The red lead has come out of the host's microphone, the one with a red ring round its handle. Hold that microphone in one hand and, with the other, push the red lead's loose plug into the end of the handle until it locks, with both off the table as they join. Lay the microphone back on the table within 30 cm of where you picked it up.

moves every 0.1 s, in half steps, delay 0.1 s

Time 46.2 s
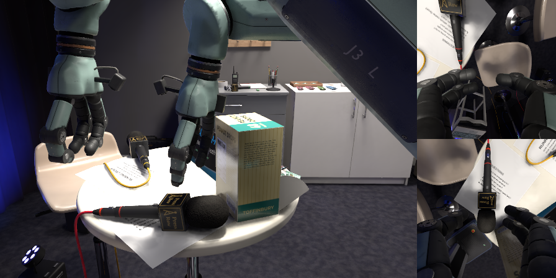C518 R487560395480598506527500596075t500450676i515547678m485547678e585504365 L438550384488599493491491401035t500529658i515472660m485472660e506473323

done
